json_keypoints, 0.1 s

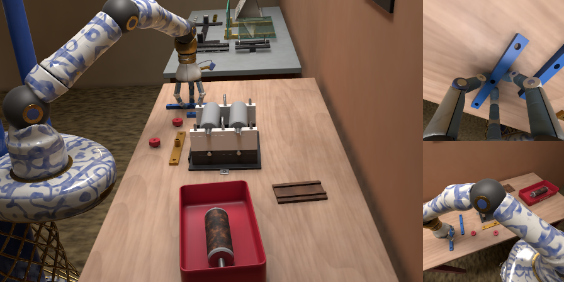R 230 557 18, 1 0 -100, 34 -94 0, 26, tips 0 -15 149, 19 14 147, -20 14 147. Base. Camera 934 -811 627, -38 81 -44, 92 39 -6
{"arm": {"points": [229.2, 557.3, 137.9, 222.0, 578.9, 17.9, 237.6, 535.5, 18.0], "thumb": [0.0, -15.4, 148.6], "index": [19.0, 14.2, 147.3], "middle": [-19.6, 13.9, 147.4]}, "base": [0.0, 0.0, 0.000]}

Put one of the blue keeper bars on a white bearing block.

{"arm": {"points": [229.2, 557.3, 137.5, 224.6, 571.8, 17.5, 235.0, 542.8, 17.5], "thumb": [0.0, 4.6, 139.4], "index": [11.4, -3.7, 141.5], "middle": [-10.7, -3.7, 140.7]}}
